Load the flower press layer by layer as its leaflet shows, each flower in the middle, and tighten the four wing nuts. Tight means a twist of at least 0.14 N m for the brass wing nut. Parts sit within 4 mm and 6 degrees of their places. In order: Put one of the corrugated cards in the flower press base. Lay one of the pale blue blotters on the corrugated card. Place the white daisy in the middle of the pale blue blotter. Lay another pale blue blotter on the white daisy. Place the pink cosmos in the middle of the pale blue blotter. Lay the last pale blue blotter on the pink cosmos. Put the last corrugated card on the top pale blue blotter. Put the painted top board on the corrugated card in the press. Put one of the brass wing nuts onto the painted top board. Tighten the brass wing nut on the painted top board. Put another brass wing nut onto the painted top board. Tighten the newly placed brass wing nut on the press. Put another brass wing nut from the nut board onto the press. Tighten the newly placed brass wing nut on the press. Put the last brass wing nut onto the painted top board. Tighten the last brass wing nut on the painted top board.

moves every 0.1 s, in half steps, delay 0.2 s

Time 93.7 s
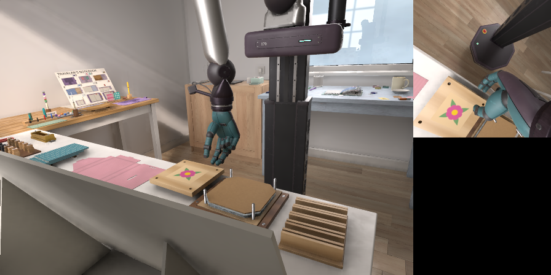C518 R496570418462576447546565561040t515519624i524574626m506574626r490540566l479539559e494425429

R485516490
R492512490
R496508492
hold
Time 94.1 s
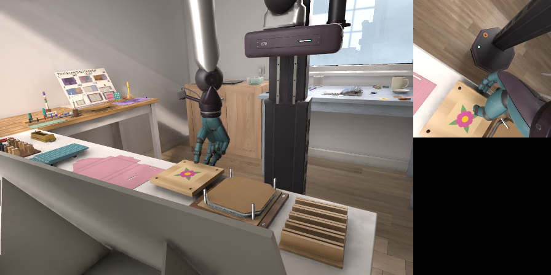C518 R490574419464579450547562563040t515519624i524574626m506574626r490540566l479539559e495428426

hold
Ri500502500m500501500
hold
hold
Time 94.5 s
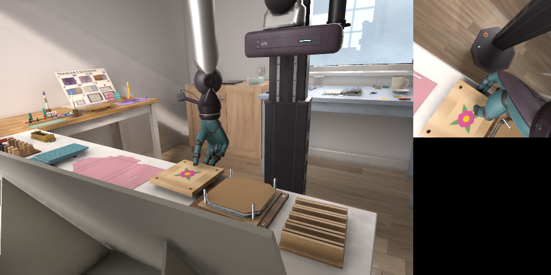C518 R490575418464579450547562563039t515519624i523573625m506574625r490540566l479539559e495429425

Ri501502500
Ri501503500
Rm500502501
Ri500503501
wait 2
R497502498
R494502494i501504501m501502501
R491500489m501503501
R487500484495500504500
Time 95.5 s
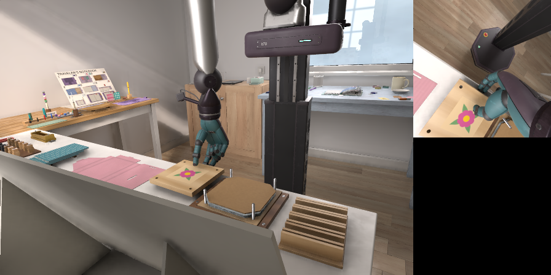C518 R490575418464579450547561563039t515519624i524573625m506574625r490540566l479539559e496429425

R488500485489498509500
R492496490480498516500
R496494495472500520500i500503500m500502500e428522598
R497492498467500521500
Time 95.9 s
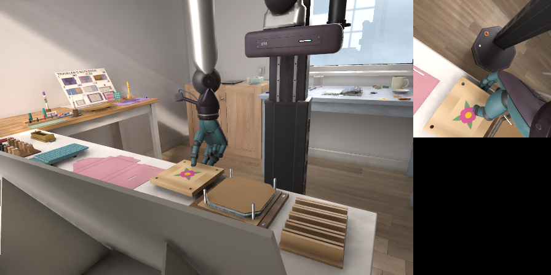C518 R488574416462577448545564562040t515519624i524574626m507575626r490540566l479539559e493429428

R497490498465500525500
R498490496463500526500t500506500i500493500m499501500
R498494496463500526500t500511500i500487500
R498496496463500526500t500501500i499499499
